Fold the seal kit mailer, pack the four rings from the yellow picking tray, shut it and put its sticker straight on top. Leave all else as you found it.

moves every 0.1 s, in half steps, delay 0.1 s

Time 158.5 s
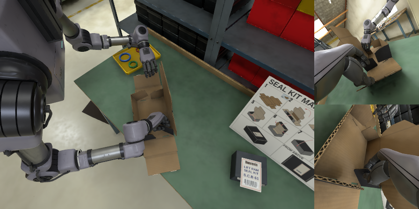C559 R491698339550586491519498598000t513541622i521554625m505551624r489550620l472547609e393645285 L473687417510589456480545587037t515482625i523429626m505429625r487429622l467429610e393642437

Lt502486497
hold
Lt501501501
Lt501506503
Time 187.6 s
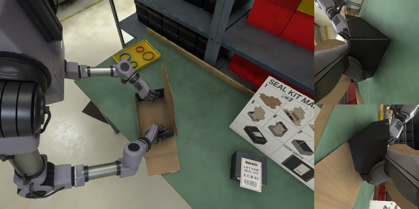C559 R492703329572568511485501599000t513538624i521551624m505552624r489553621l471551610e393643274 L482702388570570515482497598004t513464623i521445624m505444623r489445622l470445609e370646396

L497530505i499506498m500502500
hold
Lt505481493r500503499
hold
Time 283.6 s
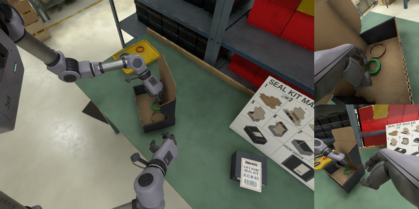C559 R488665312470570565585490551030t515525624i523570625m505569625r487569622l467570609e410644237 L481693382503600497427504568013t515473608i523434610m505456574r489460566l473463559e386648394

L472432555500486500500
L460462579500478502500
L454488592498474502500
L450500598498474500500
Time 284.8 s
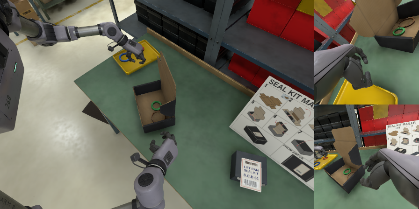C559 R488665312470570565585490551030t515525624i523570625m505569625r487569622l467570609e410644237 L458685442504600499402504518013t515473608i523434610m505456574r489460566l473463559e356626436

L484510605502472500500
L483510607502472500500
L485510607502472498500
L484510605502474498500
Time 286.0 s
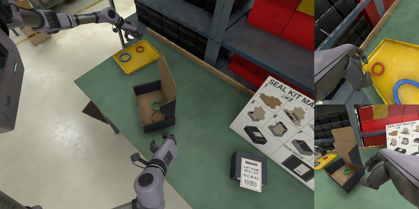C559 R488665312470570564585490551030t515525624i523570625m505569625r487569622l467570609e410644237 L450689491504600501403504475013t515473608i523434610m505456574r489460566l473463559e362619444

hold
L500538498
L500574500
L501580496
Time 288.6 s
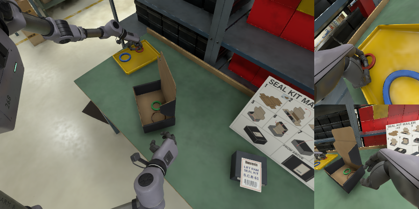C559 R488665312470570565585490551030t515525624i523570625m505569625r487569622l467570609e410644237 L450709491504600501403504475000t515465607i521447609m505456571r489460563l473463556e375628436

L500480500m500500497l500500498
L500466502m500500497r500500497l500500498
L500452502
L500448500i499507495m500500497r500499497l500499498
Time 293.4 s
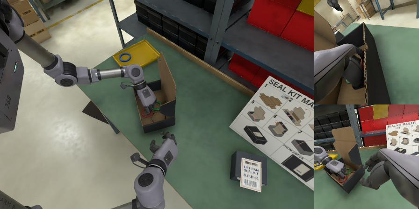C559 R488665312470570564585490551030t515525624i523570625m505569625r487569622l467570609e410644237 L471709372502600496450504587012t515473608i522437609m505456566r488459559l473462554e384649388

L500488500t500498501m500500506r500501505l500501504
L500476500
L500472500m500500503l500500502
L500468500t500502500i500498500r500500501
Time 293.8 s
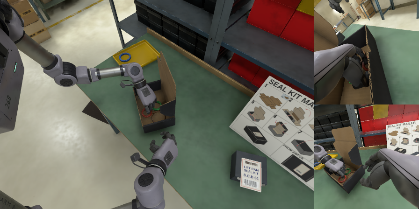C559 R488665312470570565585490551030t515525624i523570625m505569625r487569622l467570609e410644237 L471705372502600496450504587011t515472609i522435610m505456573r489460565l473463559e383649388

L502440502
L499412506
L492414529500496500500
L482434555500492500500
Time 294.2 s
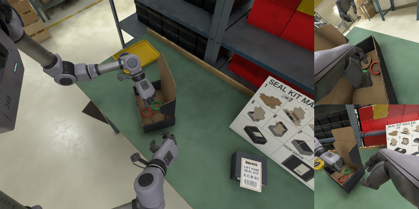C559 R488665312470570564585490551030t515525624i523570625m505569625r487569622l467570609e410644237 L470689374503600497449504586014t515474609i523434610m505456574r489460566l473462560e381649392

L471468580500488502500
L468494593500484502500
L466506599500484500500
L466508601500484500500
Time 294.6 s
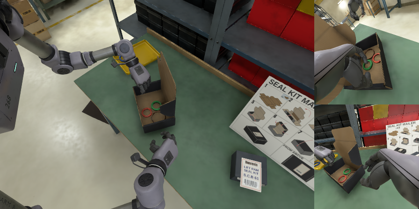C559 R488665312470570565585490551030t515525624i523570625m505569625r487569622l467570609e410644237 L464685391502600497441504581014t515474609i523434610m505456574r489460566l473462560e375646404

L467506597500484500500
L466506599500484500500
L466506599500484500500
L466506599500484500500
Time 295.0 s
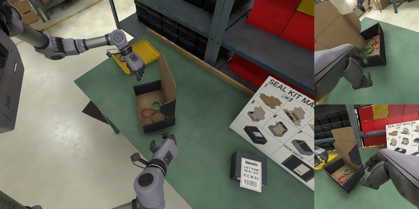C559 R488665312470570565585490551030t515525624i523570625m505569625r487569622l467570609e410644237 L456686415503600497431504572014t515474609i523434610m505456574r489460566l473462560e363637424

L466508599500484500500
L467508597502486500500
L465506599502484500500
L465506599500484500500
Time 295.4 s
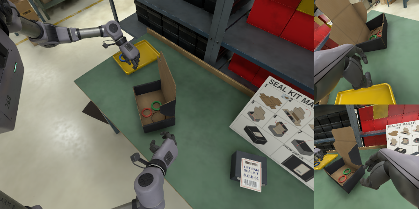C559 R488665312470570565585490551030t515525624i523570625m505569625r487569622l467570609e410644237 L449688437503600497423504563014t515474609i523434610m505456574r489460566l473462560e357627435

L467506597500484500500
L467508597502484500500
L467506597502484500500
L468506593502486500500
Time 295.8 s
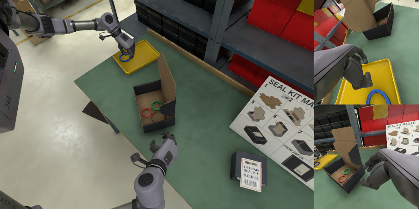C559 R488665312470570565585490551030t515525624i523570625m505569625r487569622l467570609e410644237 L441689459503600497416504554014t515474609i523434610m505456574r489460566l473462560e354621441

L482504557502492498500
L494502517
hold
L500500498
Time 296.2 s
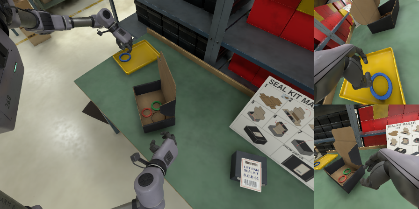C559 R488665312470570564585490551030t515525624i523570625m505569625r487569622l467570609e410644237 L439689467504600498414505550014t515474609i523434610m505456574r489460566l473462560e355619443

L500506500
L502538502
L502570502
L502578500
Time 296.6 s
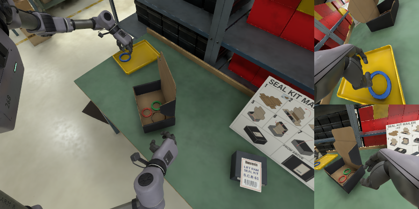C559 R488665312470570564585490551030t515525624i523570625m505569625r487569622l467570609e410644237 L439697467504600498414504551014t515474609i523434610m505456574r489460566l473462560e359624439

L501566504
L499550504
L500534502
L500516500
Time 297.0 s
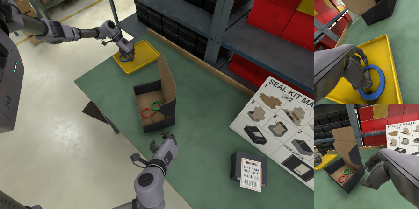C559 R488665312470570564585490551030t515525624i523570625m505569625r487569622l467570609e410644237 L439708467504600498414505551014t515474609i523434610m505456574r489460566l473462560e366628436

hold
hold
Lt500498501i500502500
Lt500495501i500505500
hold
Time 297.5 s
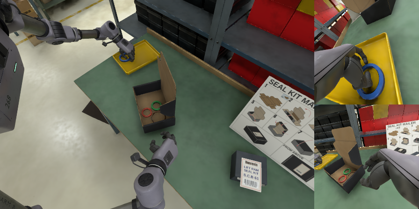C559 R488665312470570565585490551030t515525624i523570625m505569625r487569622l467570609e410644237 L439709468504600498414504551013t516473608i523434610m505456574r489460566l473462560e367628435

L500504498i500505500
Li500505500
Lt500499500i500505500
Lt500498500i500505500
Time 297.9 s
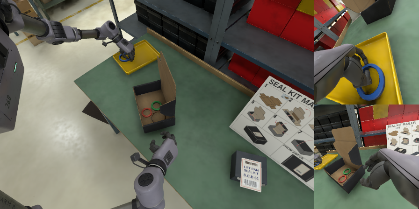C559 R488665312470570565585490551030t515525624i523570625m505569625r487569622l467570609e410644237 L439709468504600498414504551005t516468608i522441610m505456574r489460566l473462560e367628435

Lt500497501i500505500
Lt500497501i500505500
Lt500499501i500501500
Lt500499499i500502498l500500499
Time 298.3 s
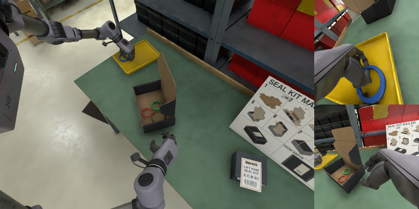C559 R488665312470570565585490551030t515525624i523570625m505569625r487569622l467570609e410644237 L439709468504600498414504551001t516467608i522446610m505456574r489460566l473462560e367628435

Lt500496498i500504497m500500497r500500497l500500498
L498502498t501494497i500507495l500500497
L498492498t501494498i500506497m500500497r500500497
L500480500t501493498i499507497m500500497r500500497l500500498
L500466502m500500497l500500498
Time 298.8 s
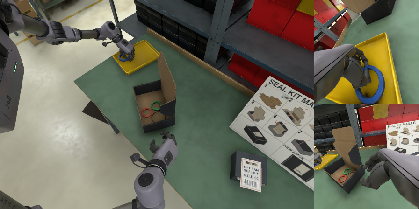C559 R488665312470570564585490551030t515525624i523570625m505569625r487569622l467570609e410644237 L439708467504600498414504551000t515466607i521446609m505456571r489460563l473462557e365628436

L500452502m500500497r500500497l500500498
L500448500m500500497r500500497l500500498
L500452500
L500472500t502493497m500500497r500499497l500499498
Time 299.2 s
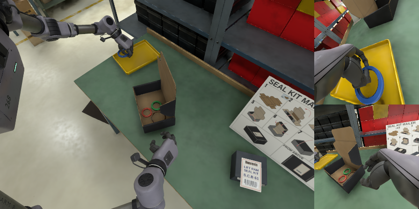C559 R488665312470570565585490551030t515525624i523570625m505569625r487569622l467570609e410644237 L439698468504600499414504551000t515466608i521447609m505456567r489460559l473462554e359623440

hold
Lm500500497l500499498
Lm500499498r500499499
L504498493
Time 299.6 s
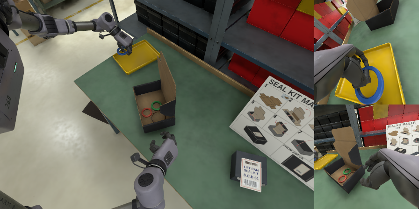C559 R488665312470570564585490551030t515525624i523570625m505569625r487569622l467570609e410644237 L439696468504600498414504551000t515466608i521447609m505456563r488459557l473461552e358623440

L515494460500506500500m500499499r500498499l500499499
L527490424500512502500
L534488407500516502500
L535486405498516500500
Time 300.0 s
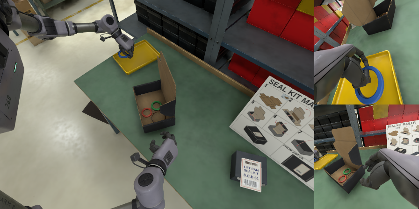C559 R488665312470570564585490551030t515525624i523570625m505569625r487569622l467570609e410644237 L443694456503600498417503556000t515466608i521447609m505455563r488457556l472460551e357624439

L534486407498516500500
L535486405498516500500
L537484404498516500500
L535486405500516500500
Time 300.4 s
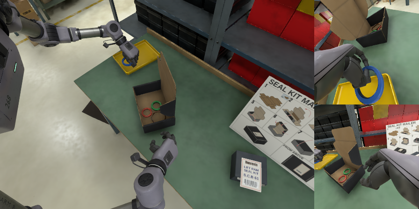C559 R488665312470570564585490551030t515525624i523570625m505569625r487569622l467570609e410644237 L451691433503600497425504566000t515466608i521447609m505455563r488457556l472460551e360631431

L532486409500514500500
L534486409498514500500
L534486409498516500500
L534486407500516500500
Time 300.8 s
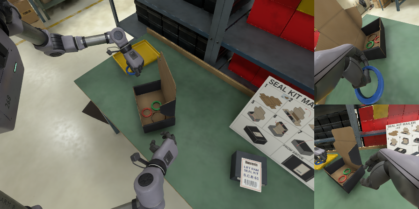C559 R488665312470570564585490551030t515525624i523570625m505569625r487569622l467570609e410644237 L458688415503600497432504573000t515466608i521447609m505455563r488457556l472460551e364637424

L534486407500516500500
L534486407498516500500
L534486407498516502500
L534488407500514500500
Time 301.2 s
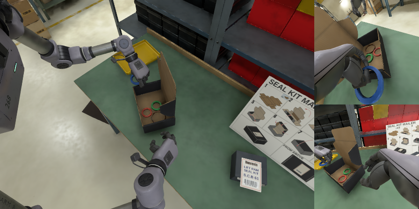C559 R488665312470570564585490551030t515525624i523570625m505569625r487569622l467570609e410644237 L466685392502600497443504582000t515466608i521447609m505455563r488457556l472460551e376645407

L533508413500514500500
L526530426500514500500
L516560454
L506582483498502500500
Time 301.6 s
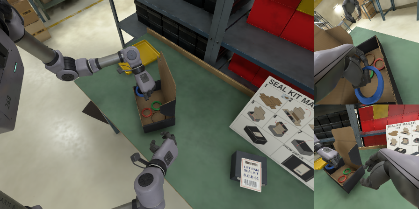C559 R488665312470570564585490551030t515525624i523570625m505569625r487569622l467570609e410644237 L472691376502600497450504587000t515466608i521447609m505455563r488457556l472460551e384648393

L498582498
L500570502
L502552502
L500536502t502494498i499505497
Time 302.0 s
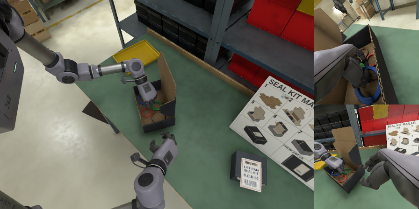C559 R488665312470570564585490551030t515525624i523570625m505569625r487569622l467570609e410644237 L472707376502600496451505587000t515466608i521447609m505455563r488457556l472460551e385648391

L500518502t501498499i500502499
Lt500501500i500499501
L496510499
Li500498502
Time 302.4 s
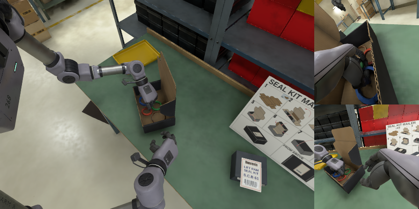C559 R488665312470570565585490551030t515525624i523570625m505569625r487569622l467570609e410644237 L472708376503600496451505587002t514468608i521448608m505455563r488457556l472460551e385648391

Lt501500500i500497502
Lt500502500i500494502
Lt500506501i501487502m500501503r500501503l500501502
Lt501507501i502484503m500502507r500503506l500501504
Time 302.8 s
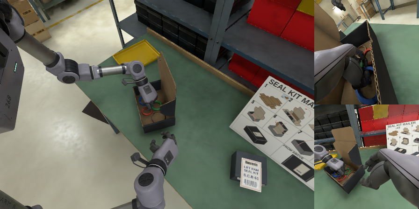C559 R488665312470570565585490551030t515525624i523570625m505569625r487569622l467570609e410644237 L472708376502600496451505587005t514471608i522446606m505455563r488457556l472461551e385648391

Lt501504500i501483504m500502508r500503506l501502505
L498504500t501500500i501486505m500501507r500502507l500501505
L498494498t500497500i501489505m500500505l500501504
L497484497t500497500l500500503
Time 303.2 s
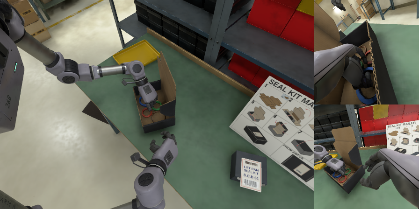C559 R488665312470570565585490551030t515525624i523570625m505569625r487569622l467570609e410644237 L472708376503600496451505587014t515474608i523433608m505457571r489460563l473462557e385648391

L496476499m500499502r500500502
L500466502t500504500i500500499
L502440502t500508500i500499498
L500416502t500511500i500496498
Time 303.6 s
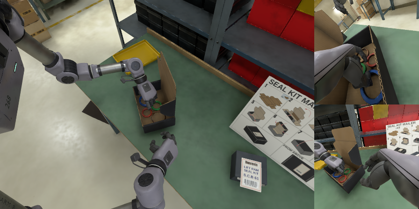C559 R488665312470570565585490551030t515525624i523570625m505569625r487569622l467570609e410644237 L472701376502600496450505587017t515474608i523428611m505456574r489460566l473462559e384649391

L497406514t500512503i501493502
L496412530498500502500t500511507i501491507
L490436557494498501500t500507506
L484460583492498500500
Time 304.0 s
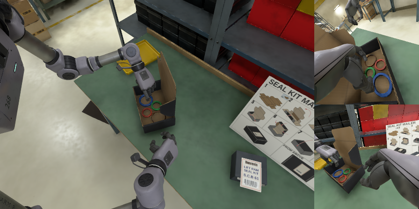C559 R488665312470570565585490551030t515525624i523570625m505569625r487569622l467570609e410644237 L471682381503600495450506586035t515488613i524419615m505456574r489460566l473462559e384648396

L480476594490498500500
L481480598490496500500
L481482596490496500500
L481482596490498500500
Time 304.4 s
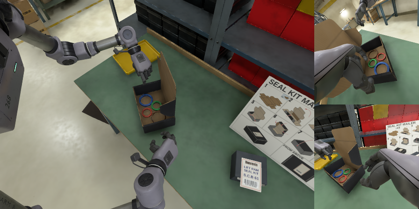C559 R488665312470570565585490551030t515525624i523570625m505569625r487569622l467570609e410644237 L467676403503599487448513584038t515489615i524417617m505456574r489460566l473462559e379640418

L481482598492498500500
L481482598492496500500
L482482594492496500500
L481482588492498498500
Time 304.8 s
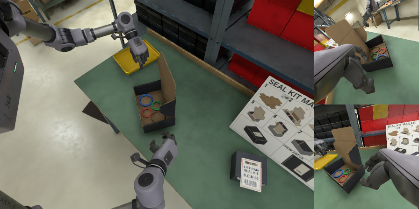C559 R488665312470570565585490551030t515525624i523570625m505569625r487569622l467570609e410644237 L462671424504598480446519582038t515489615i524417617m505456574r489460566l473462559e377632431

L488490557
L496498518
hold
hold
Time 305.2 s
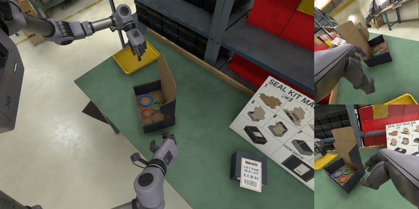C559 R488665312470570564585490551030t515525624i523570625m505569625r487569622l467570609e410644237 L461670431504597478446521581038t515489615i524417617m505456574r489460566l473462559e377629435

R475500531494492491500t500501500i500498500m500499500r500498500l500498500 L503488478489492504500t500502502i500499502
R450498563488484479500t501503500m500500501 L505474456478482506500t500503504i500497504
R439498577487480475500t501509498i500496499m500498500 L505470450474480507500t500503504
R447498568489482477500t501500500i500499500m500501500 L504470452472482506500
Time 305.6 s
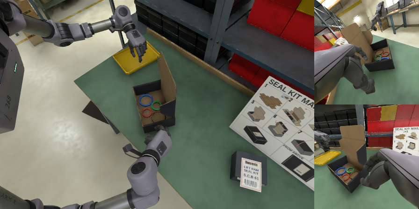C559 R479665323473578557578483560025t515528624i522568625m505569625r487568622l467568609e404648246 L462665424504594466437529572042t515492618i524414620m505456574r489460566l473462559e374630433

R471496539493490484500t500498500m500499500 L507470450472482504500
R489498512 L505470448474480505500
L505470446474480507500
L505470448472480506500
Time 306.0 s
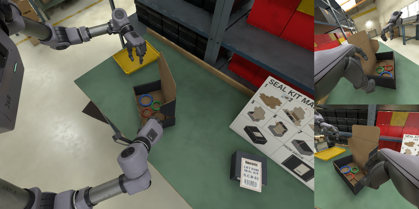C559 R475665328476582553574480564026t515526624i522567625m505568625r487567622l467568609e401649251 L463658412506586449426538556042t515493619i524414621m505456574r489460566l473462559e370633430

L505470450472480506500
L503472449472482504500
L505472450472482504500
L505470448474480507500
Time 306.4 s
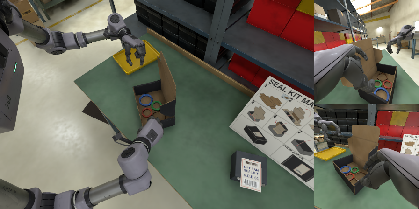C559 R475665328476581553574480564027t515526624i522567625m505568625r487567622l467568609e401649251 L464651400511574434418544536043t515493619i524414621m505456574r489460566l473462559e365636425

L505470448474480507500
L502472451474482505500
L502484472483490503500
L500494490494496501500
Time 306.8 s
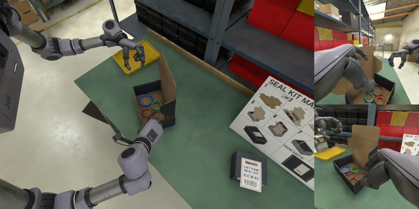C559 R475665328476581553574480564027t515526624i522567625m505568625r487567622l467568609e401649251 L465646390516563424413545518043t515493619i524414621m505456574r489460566l473462559e361639419

hold
hold
hold
B499505496
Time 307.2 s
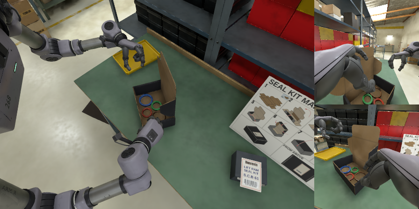C559 R476665328476581553574480564027t515526624i522567625m505568625r487567622l467568609e401649251 L465645390517563424413545518043t515493619i524414621m505456574r489460566l473462559e360639419

B497514490
L499500504 B495523483
B493532476
R500500502 B491541470
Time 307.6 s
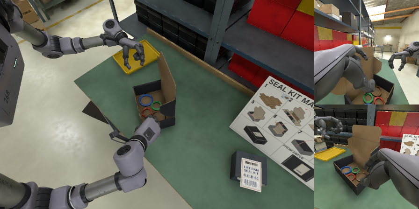C559 R473665330478581554577480561027t515526624i522567625m505568625r487567622l467568609e396649255 L465645393514563423413545521043t515493619i524414621m505456574r489460566l473462559e361639425

B490548465
B488555459
B487560455
B487564452
